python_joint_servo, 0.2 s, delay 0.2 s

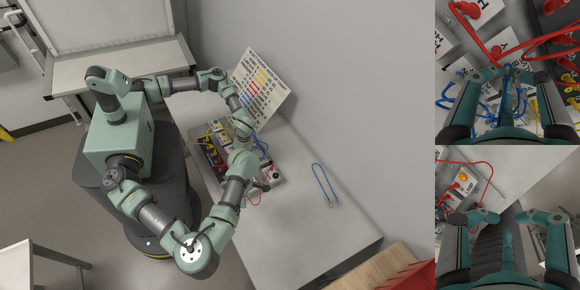R joints 112 49 -99 114 -110 111 -9, 439 -235 206, 0 0 -100, -80 -60 0, 29, tips 0 -23 133, 20 11 132, -19 11 133. L joints 88 16 -94 93 -125 102 -116, 503 21 65, 3 -2 -100, -95 -33 -2, 7, tips 0 11 145, 10 -6 145, -10 -7 144. Torso joints 326. Base. Camera 328 -582 1044, 5 57 -82, 100 -9 0
right.servo_j([1.950, 0.851, -1.726, 1.988, -1.926, 1.936, -0.152])
right.gripper.move(0.029)
right.move_thumb(0.000, -0.023, 0.133)
right.move_index(0.020, 0.011, 0.132)
right.move_middle(-0.019, 0.011, 0.133)
left.servo_j([1.538, 0.284, -1.633, 1.619, -2.179, 1.772, -2.021])
left.gripper.move(0.007)
left.move_thumb(0.000, 0.011, 0.145)
left.move_index(0.010, -0.006, 0.145)
left.move_middle(-0.010, -0.007, 0.144)
torso.move(0.326)
base.move(0.000, 0.000, 0.000)

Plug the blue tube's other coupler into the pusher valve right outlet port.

right.servo_j([1.949, 0.850, -1.727, 1.986, -1.926, 1.936, -0.153])
right.move_index(0.019, 0.011, 0.132)
left.servo_j([1.526, 0.282, -1.638, 1.614, -2.187, 1.763, -2.018])
left.gripper.move(0.021)
left.move_thumb(0.000, -0.013, 0.129)
left.move_index(-0.020, 0.011, 0.119)
left.move_middle(0.018, 0.011, 0.120)
